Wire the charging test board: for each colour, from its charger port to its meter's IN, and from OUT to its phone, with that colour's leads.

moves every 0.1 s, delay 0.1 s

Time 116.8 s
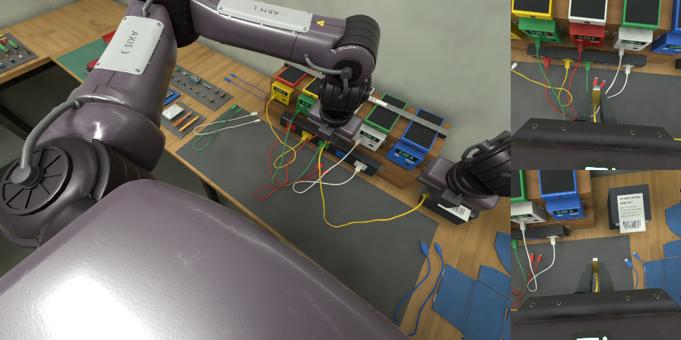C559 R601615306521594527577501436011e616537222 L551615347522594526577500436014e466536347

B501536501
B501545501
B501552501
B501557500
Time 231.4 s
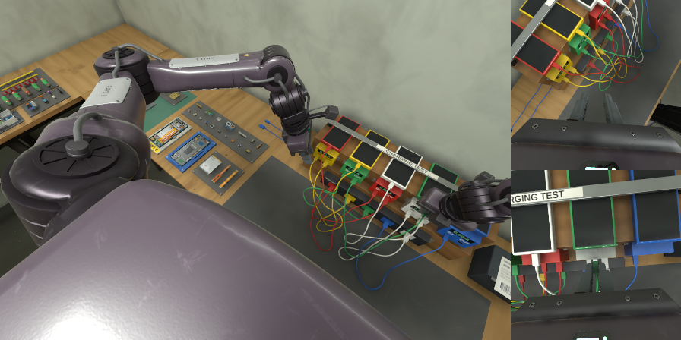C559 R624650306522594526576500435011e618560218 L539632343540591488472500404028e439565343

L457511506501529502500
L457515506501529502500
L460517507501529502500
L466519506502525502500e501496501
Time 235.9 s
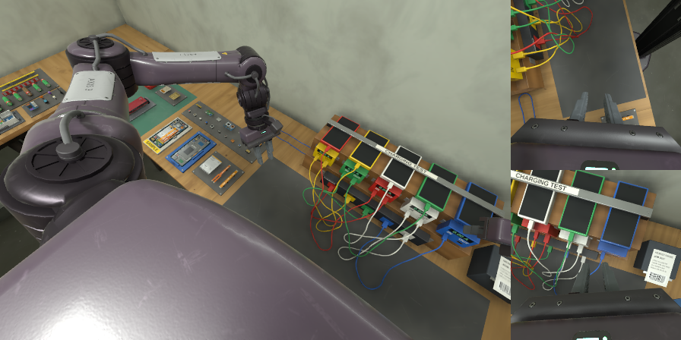C559 R636634287510593535596500471022e620551191 L509645349518593469415500448028e431560342

R502497494
R500499498500499500500
hold
hold
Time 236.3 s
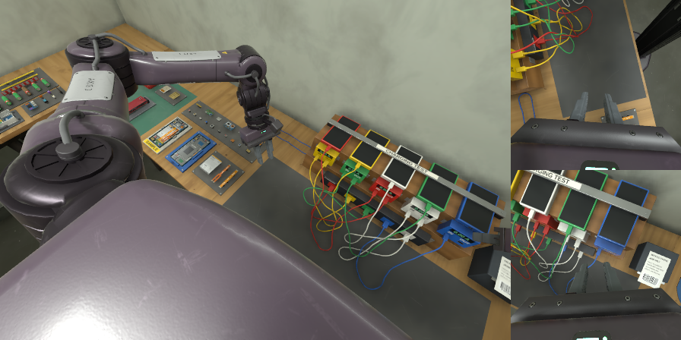C559 R638633283508593536598500478028e619550187 L509645349518593469415500448028e431560342

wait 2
B500503502
B501512510
B503524521
B504536532
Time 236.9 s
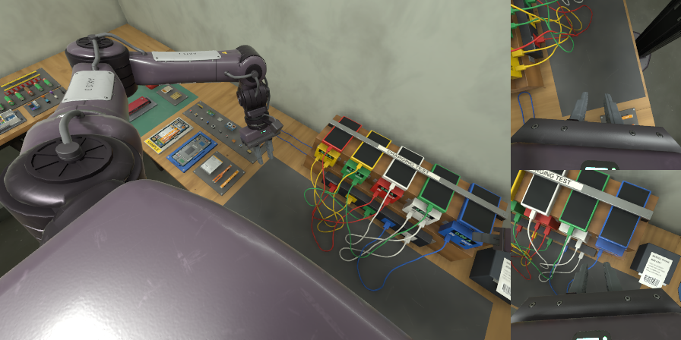C559 R638634284507593536598501478028e618550189 L508644350518593469415499448028e429560343

B504546540
B504553545
B505556548
B505555548
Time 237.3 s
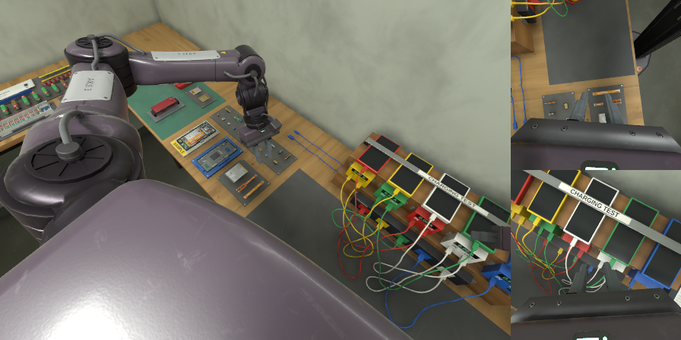C559 R637633284507593536598501478028e618550188 L508645350518593469415499448028e429560342

B504552545
B503546539
B503536531
B502525522
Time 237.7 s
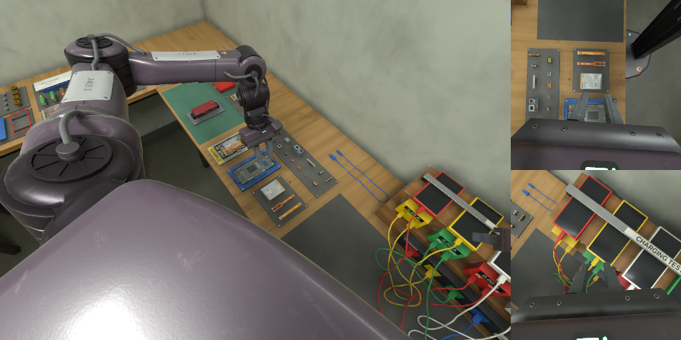C559 R638633283508593535598500478028e620550186 L509645349519593469415500448028e431559341

B501512512
B502506506
B506512511
B511525522
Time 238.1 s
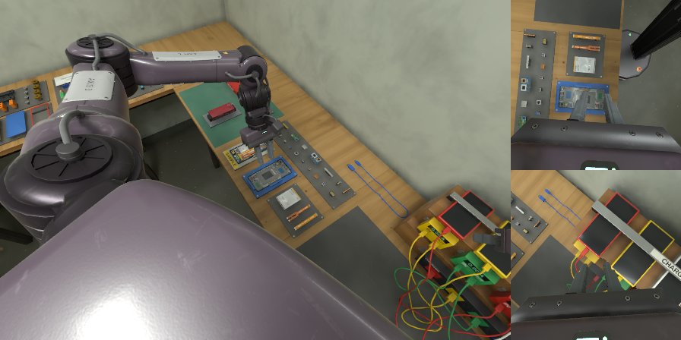C559 R639633283508593535598500478028e620550186 L510645348519593469415500448028e432560341

B515537533
B518547541
B521554547
B522556549
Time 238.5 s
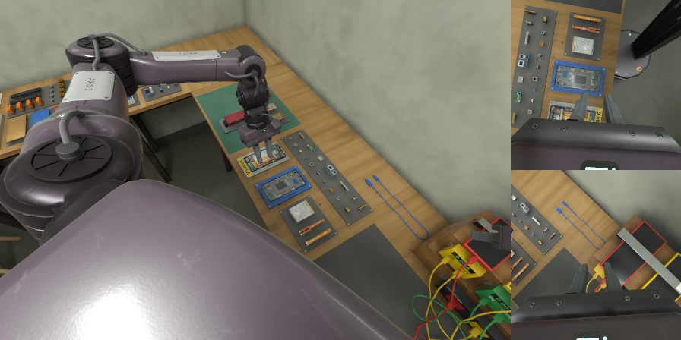C559 R637634285507593536598501478028e618550190 L508645351518593469415499448028e429560344

B521554547
B519549543
B516542537
B513533530
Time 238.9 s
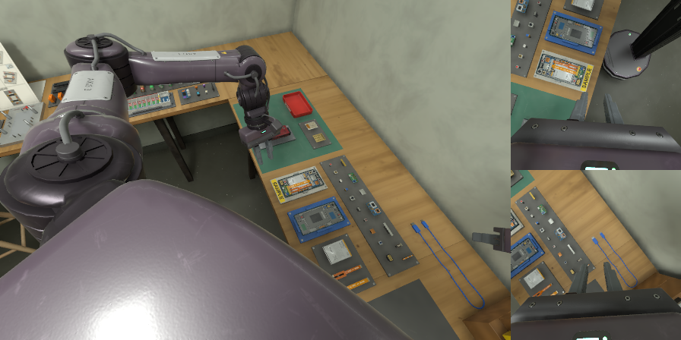C559 R638633283508593535598500478028e620550185 L509645348519593469415500448028e431559340

B509522520
B504509509
hold
hold
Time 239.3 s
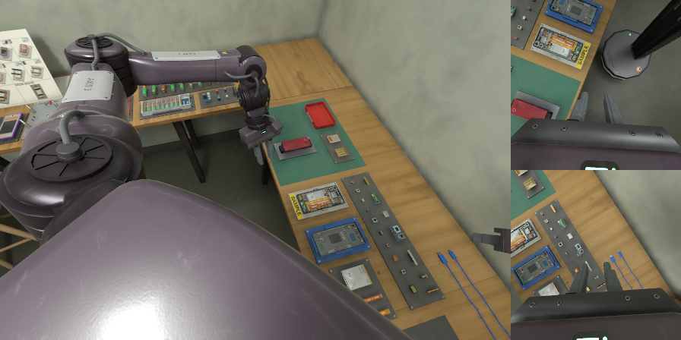C559 R639633282508593535598500478028e621550184 L510645348519593468415500448028e432559339

hold
hold
hold
hold
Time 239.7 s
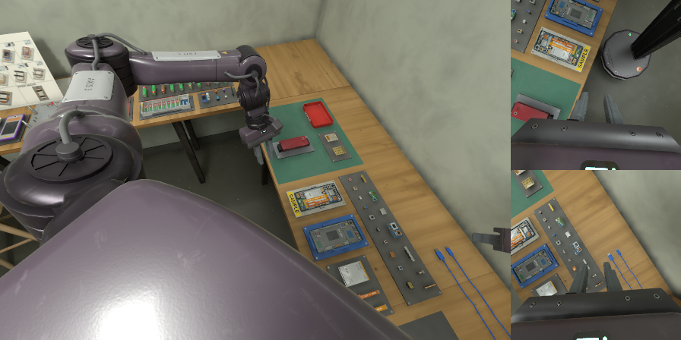C559 R638633284507593536598501478028e618550189 L509644350518593469415500448028e430560343

hold
hold
hold
R503505498501498500538
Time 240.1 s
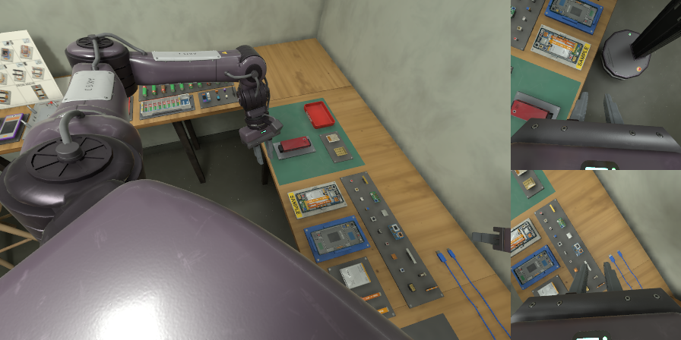C559 R638633283508593536598500478028e619550187 L509645349519593469415500448028e431560341

R507511500501495499500
R513522500502491499500
R518530500504488499500
R522537499505486500500
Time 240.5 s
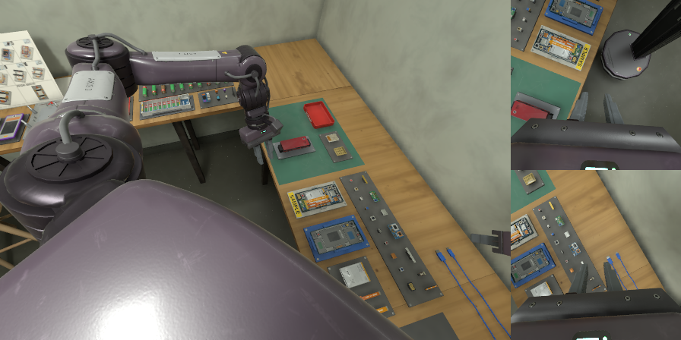C559 R642639284506592538599500486028e619552188 L509645349519593469415500448028e431560342

R524541499506484500500
R524542499506484500500
R522541499506485500500
R517537499505487500500
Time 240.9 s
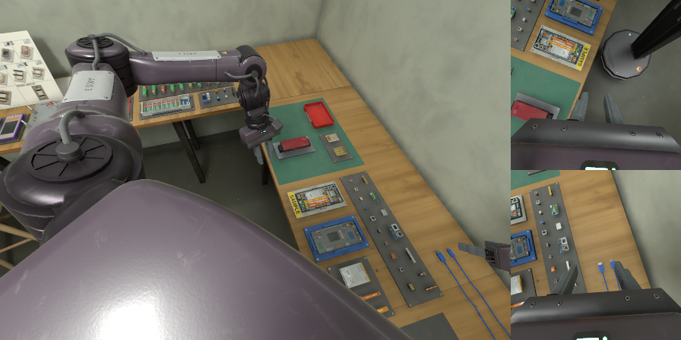C559 R652656284496589545600501509066e619559195 L509645349518593469415500448028e430560342

R512532499503490500500
R507523499502494500500
R502515499501497500500
R500507498
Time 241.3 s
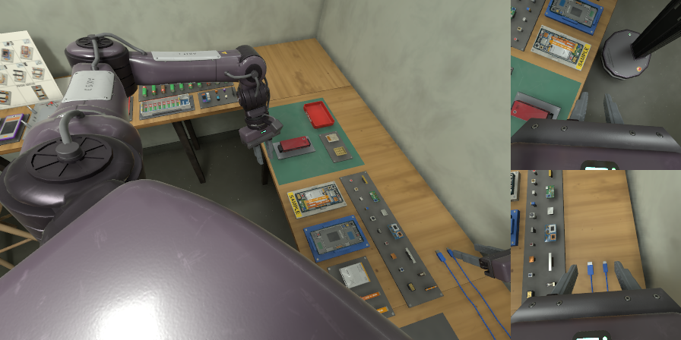C559 R658671283487587548597500525066e618568206 L509645349518593469415500448028e430560342

R499501499
hold
hold
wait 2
R498499500
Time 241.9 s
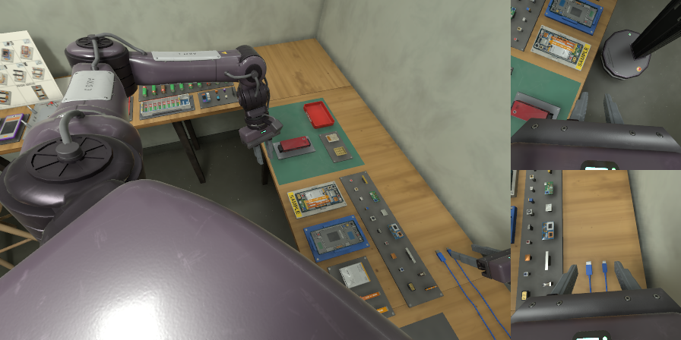C559 R658673284487587548597500525066e617569207 L509645349518593469415500448028e430560342

hold
hold
hold
R499507498500500500496
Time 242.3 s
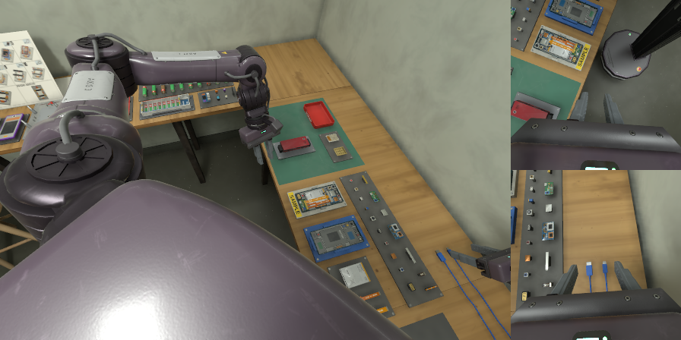C559 R658673284487587548597500525066e617569207 L509645349518593469415500448028e430560342

R499515498
R498522498
R499524497
R499522497500500499500
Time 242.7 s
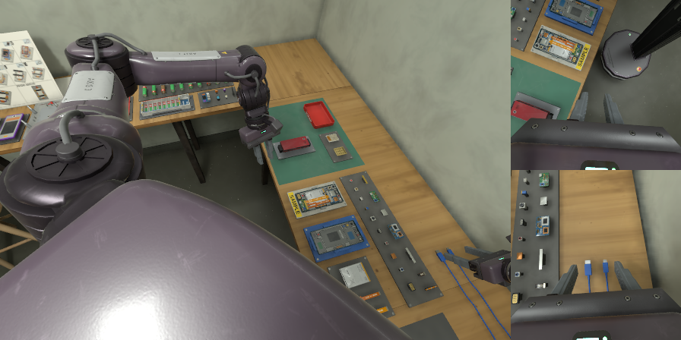C559 R658680283487587548597501525065e616573211 L509645349518593469415500448028e430560342

R499518498
R498514499
R498509499
hold
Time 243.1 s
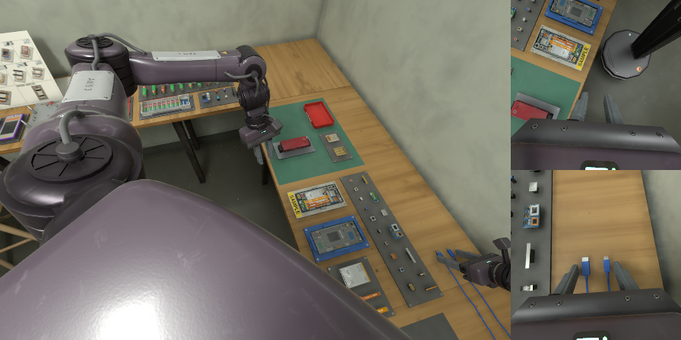C559 R658688283487587548597500526062e612580217 L509645349518593469415500448028e430560342

hold
R499499499501500500460
R499499499501500500460
R498499498500500500460
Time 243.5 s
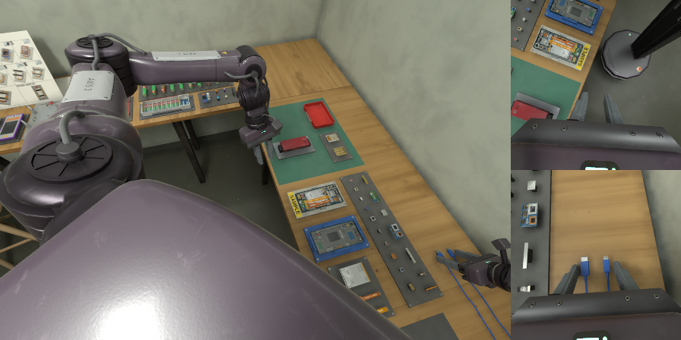C559 R658689283487586549597500526062e611581218 L509645349518593469415500448028e430560342

hold
R498498499500500500469
hold
hold
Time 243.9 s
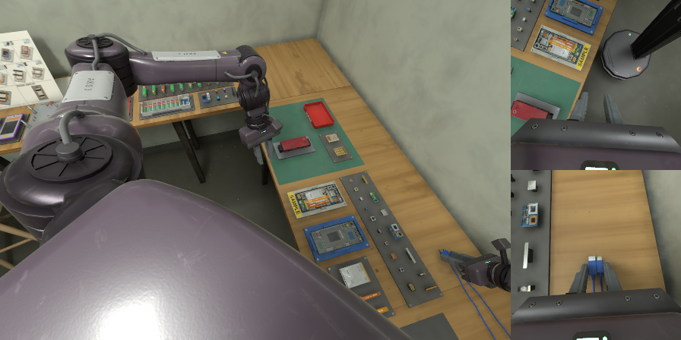C559 R658689283487586549597500526027e611581218 L509645349518593469415500448028e430560342

hold
hold
hold
R498499498500500500504
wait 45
R497488498 L500499498500495500500
R495477497500501500500 L501499497500489500500
R491467495500505500500 L502498495501481500500
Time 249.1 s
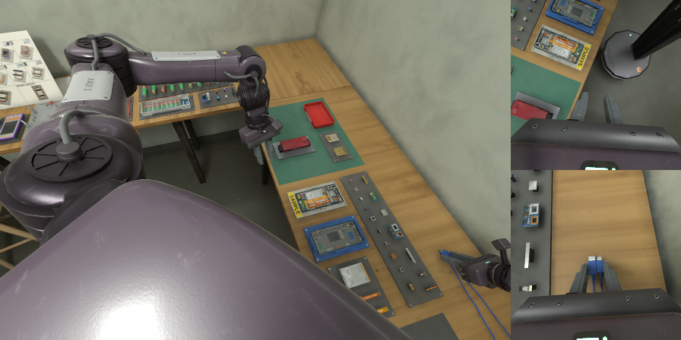C559 R658688283487586549597500526026e612580215 L509645349519593469416499445028e430560341

R485461493500508500500 L503498493501475500500
R479457491500512500500 L504497493501470500500
R472457490500516501500 L504497493501465500500
R468457489500519500500 L504498494500464500500
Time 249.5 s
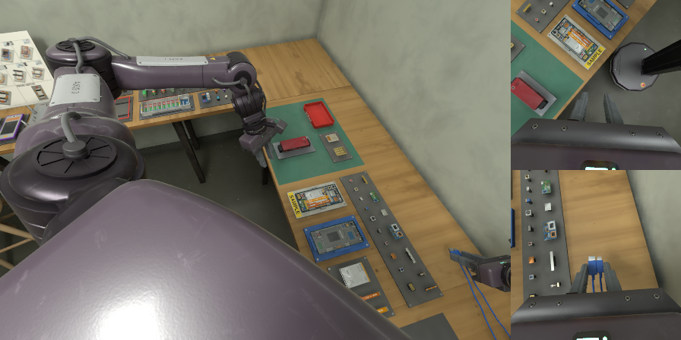C559 R652672280494587549599499513026e617568195 L510644347528594479441500419028e423559338

R465460487500520500500 L502498495500468501500
R464463487501521501500 L502498497500475501500
R463465487501521501500 L501499498500484500500
R463466486500522500500 L500500498500491500500
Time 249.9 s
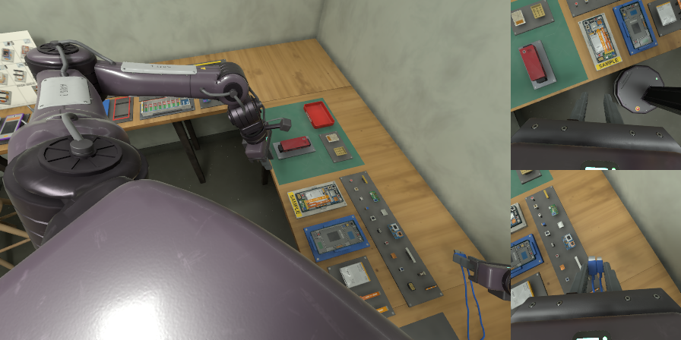C559 R639654275509587549598500482026e615560175 L512643345533594495484500401028e418559336

R463468485499523500500
R465470486500521500500
R470474487500518501500
R477481490500515501500
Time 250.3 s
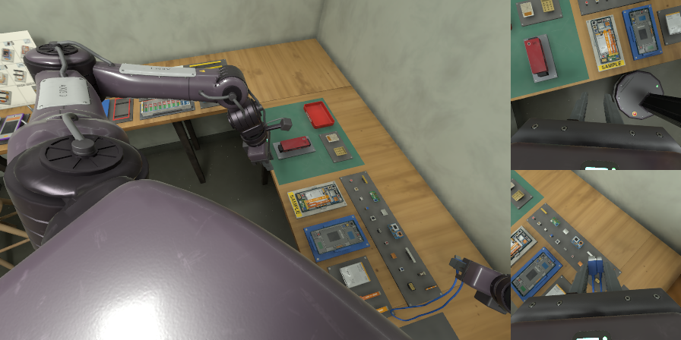C559 R623640269525586543587499450026e612555167 L513643345534594497492500400028e418559336

R486488493500510500500
R492494497500506500500
hold
R499499499
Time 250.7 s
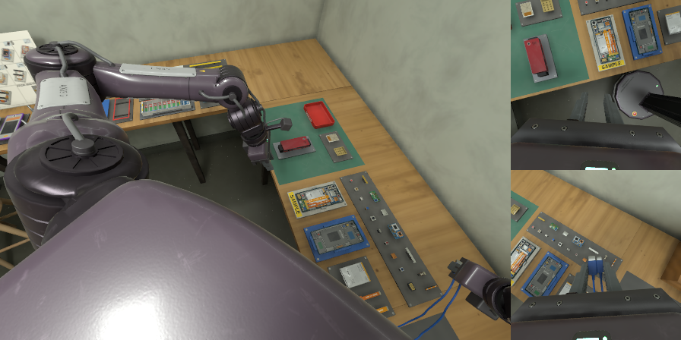C559 R616634266532586539577500437026e612554167 L513643345534594497492500400028e418559336

hold
L499499499
hold
hold
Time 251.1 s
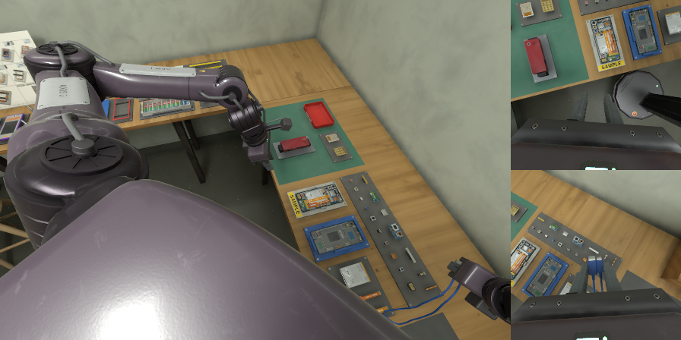C559 R616634266532587539577500436026e612554167 L513643345534594497492500400028e418559336

R500500500
hold
hold
hold
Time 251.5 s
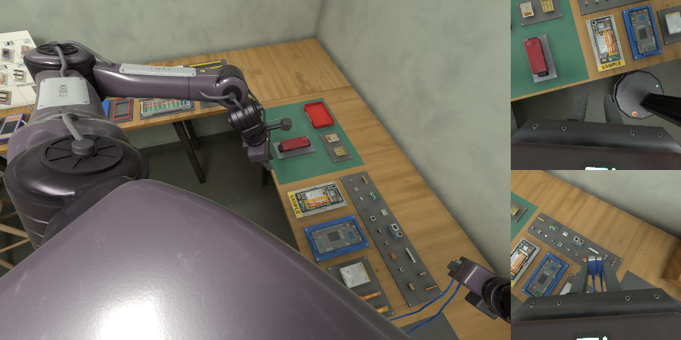C559 R616634266532587539577500436026e612555168 L513643345534594497492500400028e418559336

hold
B497495497
B492484490
R500500497 B485471482
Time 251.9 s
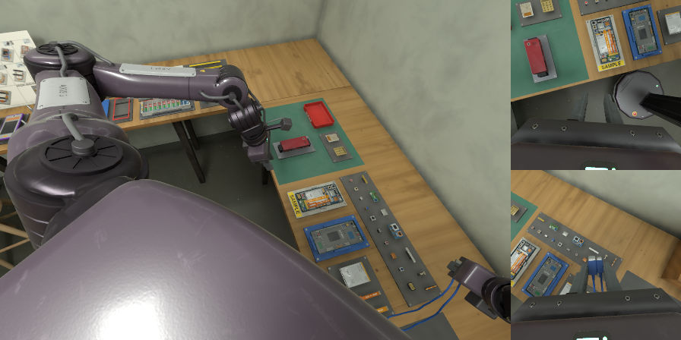C559 R616634265532587538577500436026e613555167 L513643345534594497492500400028e418559335

B479461476
L504496492501500500500 B474453471
B471448467
B470447466
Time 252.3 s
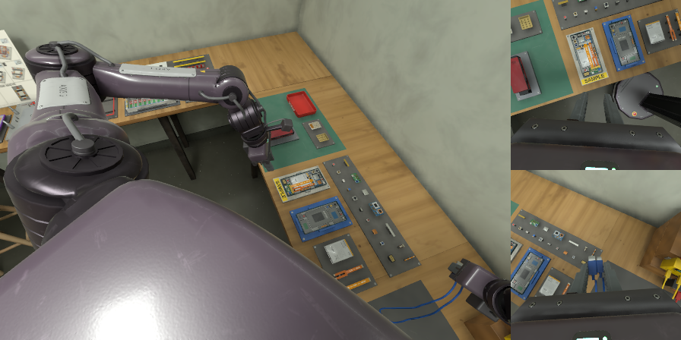C559 R617634264532587538577500436026e612554165 L513643344534594497492500400028e418559334

B471449468
L497501503 B474453471
B478460474
B484470480
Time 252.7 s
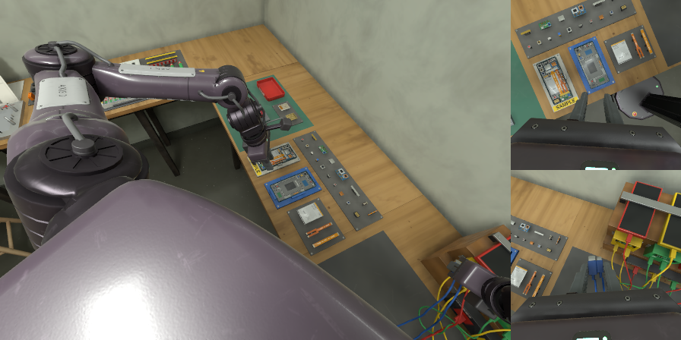C559 R616634266532586539577500436026e612555168 L512643345534594498492500400028e417559336

B490481487
R497498503499500500500 B496492495
B498493496
B495484491
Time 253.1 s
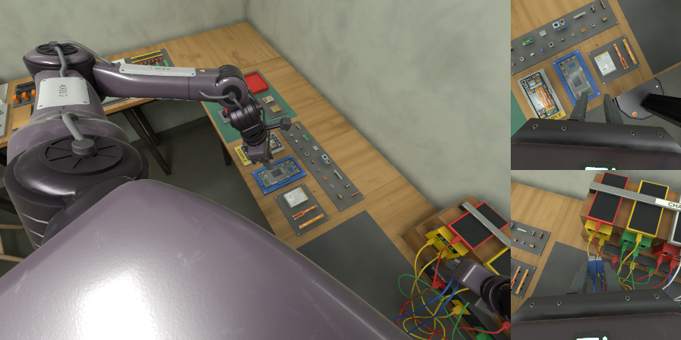C558 R616634267531587539577500436026e612555171 L512643347534594498492500400028e417559338

B491471483
R504501490 B487459477
B484450472
B482445469
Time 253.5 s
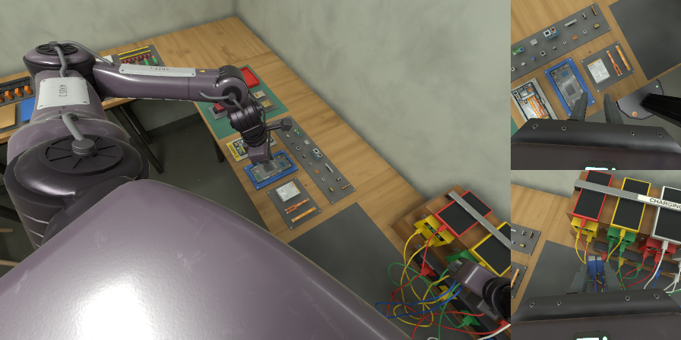C559 R617634264532587537577499436026e614554164 L514644343534594497492499400028e420559332

B482445469
B483447470
B485452472
B487459476
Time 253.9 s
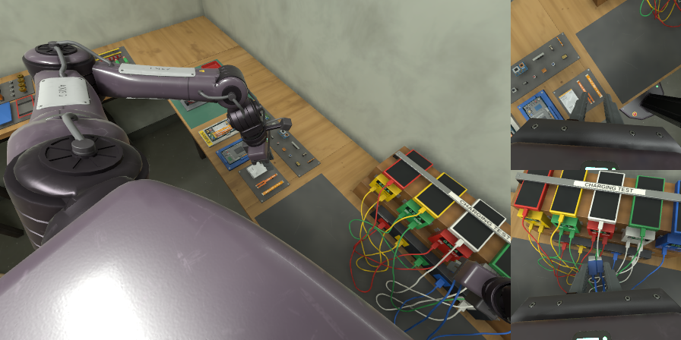C559 R616634266531587539577500437026e611555169 L512643346534594498492500400028e417559337

B490468482
B493479488
B497490494
B499493496
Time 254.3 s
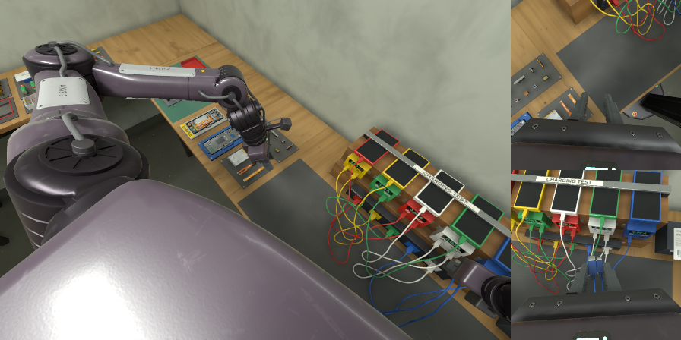C559 R616634267531587539577500437026e611555170 L512643346534594498492500400028e417559337

B499486492
B498473485
B497462479
B496452475
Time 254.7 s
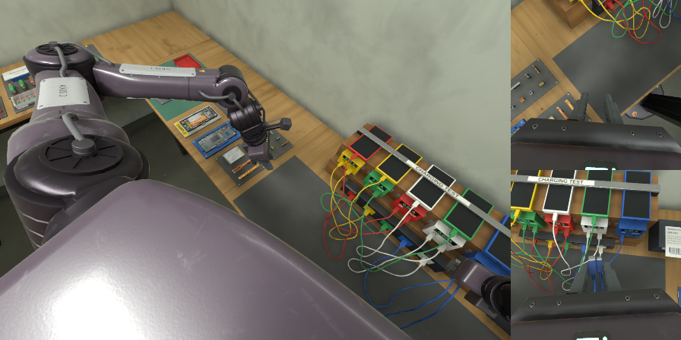C559 R617633265532587537577499436026e615555165 L514644344535594496492499400028e421559333

B495446472
B495443470
B494444470
B495448472
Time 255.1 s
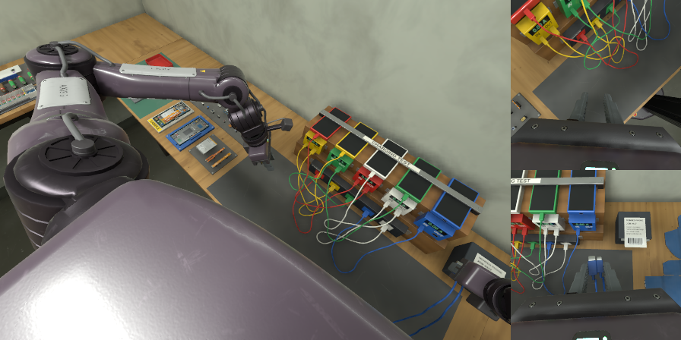C559 R616635265531587538577500436026e611554168 L513643345534594498492500400028e417559336

B495453474
B496460478
B497470484
B499481490
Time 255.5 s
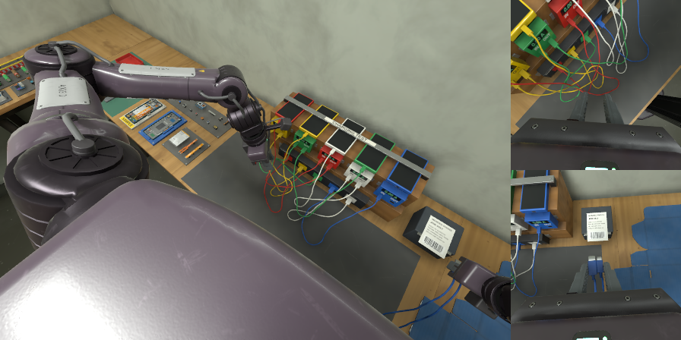C559 R616634266531587538577500437026e612555168 L512643345534594497492500400028e417559336

B500492495
hold
hold
hold
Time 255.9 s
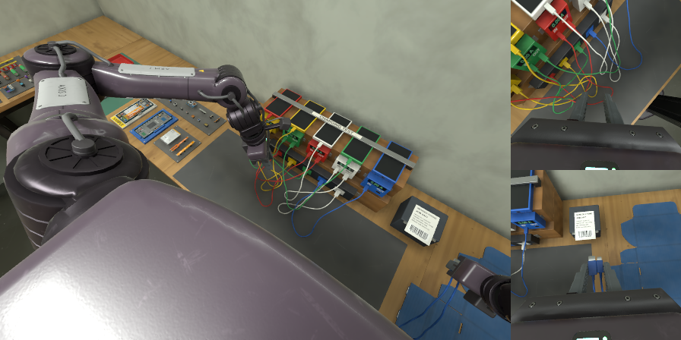C559 R615634267531587538577500437026e612555169 L512643346534594497492500400028e417559336

hold
hold
hold
hold
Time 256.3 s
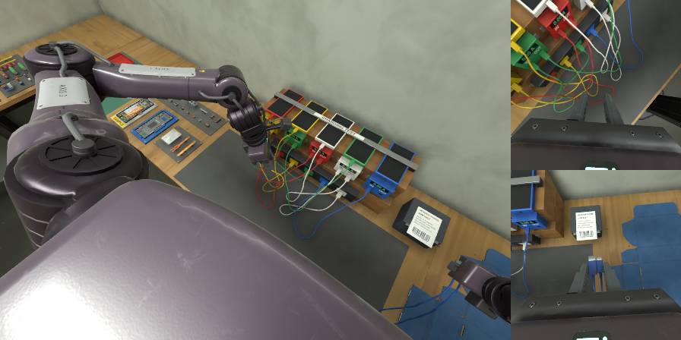C559 R616634266532587538577500436026e613555168 L513643345534594497492500400028e418559335

hold
hold
hold
hold
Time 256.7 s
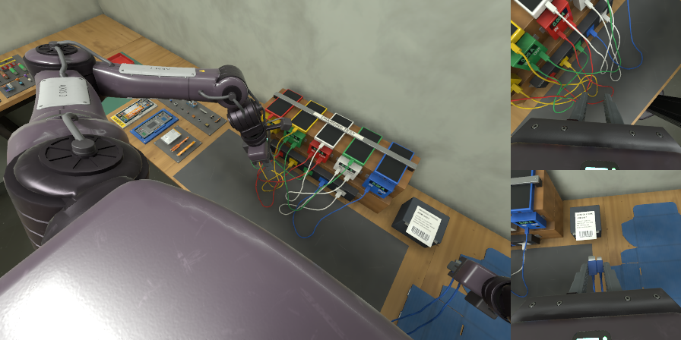C559 R616634266532587538577500436026e612555168 L513643345534594497492500400028e418559335

R493503498
R484507497
R472511496
R462515495
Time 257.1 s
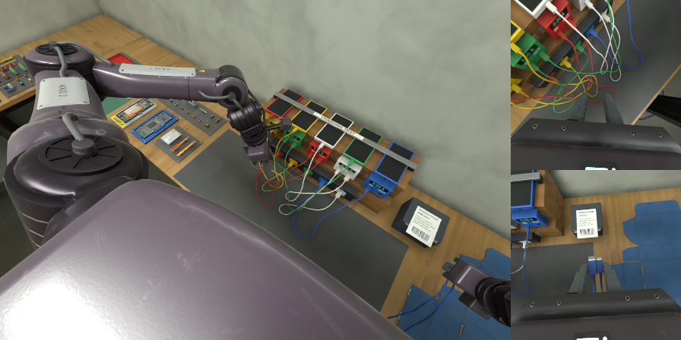C559 R613636265532587538577500436026e612555169 L513643345534594497492500400028e418559336

R457519496
R456521497
R458523499
R462527501
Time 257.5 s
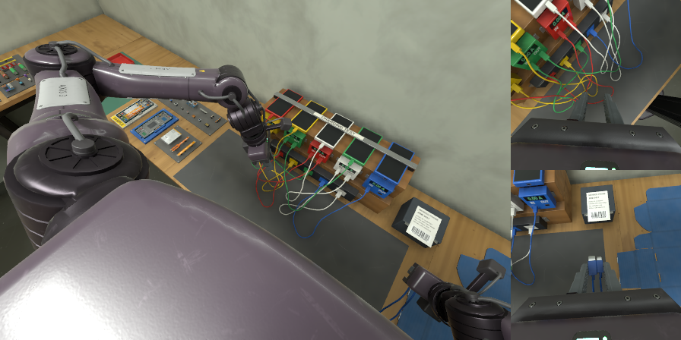C559 R596644264532587538577500436026e615562175 L513643345534594497492500400028e418559336

R466531504e501524527
R471534509
R479537515501501500500
R487538520
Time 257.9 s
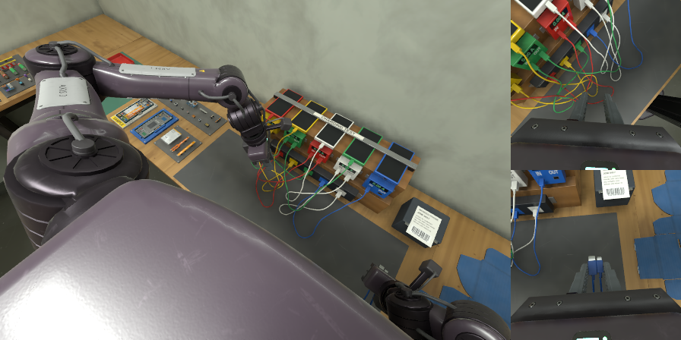C559 R581657267532587538577499436026e615573186 L513643345534594497492500400028e418559336

R497536525e496517534
R505534529e495515533
R512530532e493514528
R517526533e493512525
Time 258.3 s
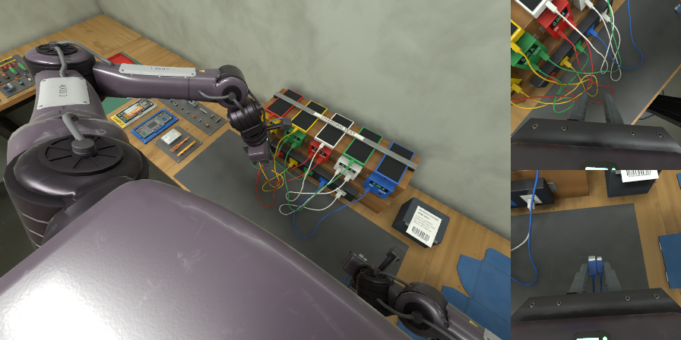C559 R579674278533587538576500435026e613581200 L513643345534594497492500400028e418559335

R521521534e493510524
R523518534e493508523
R525515533e492506522
R525511531e492505522
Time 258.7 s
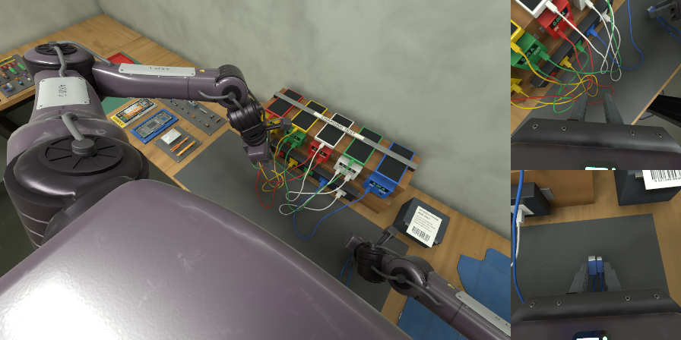C559 R588684293532587538576500435026e610586211 L513643345534594497492500400028e418559335

R521508524e494504518
R515505517e495503514
R508501508
R502499502
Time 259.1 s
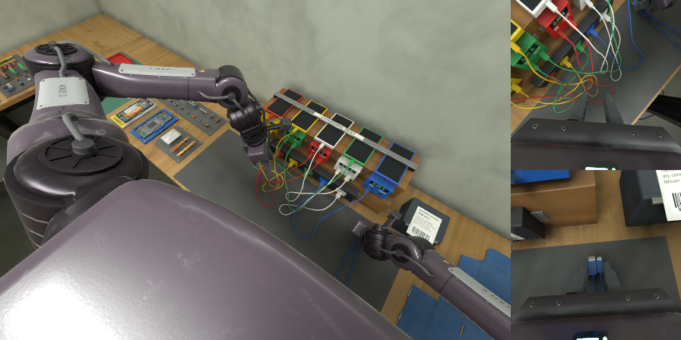C559 R597689304532587538576500436026e608587218 L513643345534594497492500400028e418559335

hold
hold
hold
hold
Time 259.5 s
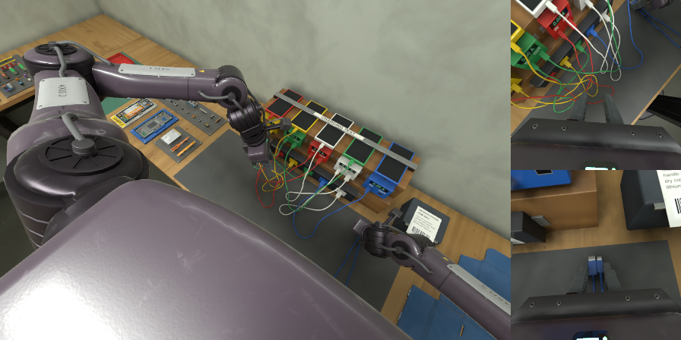C559 R597689305532587538577500436026e608587218 L513643345534594497492500400028e418559335

R501500498
hold
hold
R500499498
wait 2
R500499499500500500518
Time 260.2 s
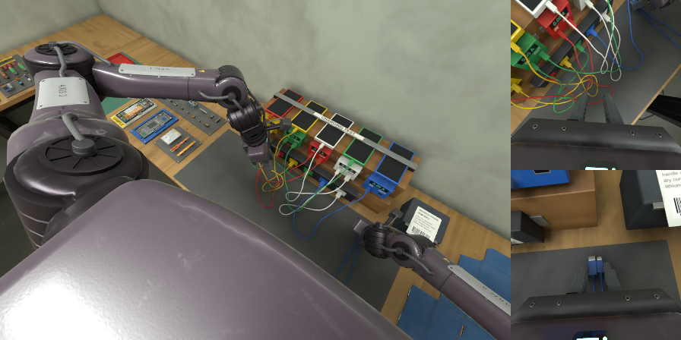C559 R598689305532587538577500436026e608587218 L513643345534594497492500400028e418559335

hold
R500499498
hold
hold
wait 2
